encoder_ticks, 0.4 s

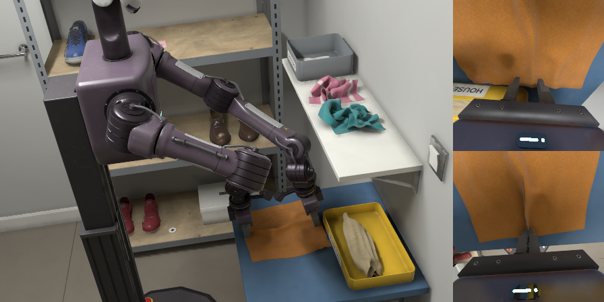R joints 70 21 -120 98 -53 -27 -16, 344 -69 14, 7 1 -100, 0 -100 -1, 2. L joints 58 -11 -88 28 -52 -28 118, 573 -51 16, 24 0 -97, 0 100 0, 37. Torso joints 857. Base. Camera 240 -1318 1207, 4 82 -57, 99 -12 -9
2848,2285,678,3162,1443,1741,1870,2,2713,1918,1052,2362,1456,1726,3392,37,857,0,0,2048

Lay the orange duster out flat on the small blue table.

2847,2284,677,3157,1445,1742,1867,0,2710,1900,1054,2324,1465,1734,3377,30,857,0,0,2048
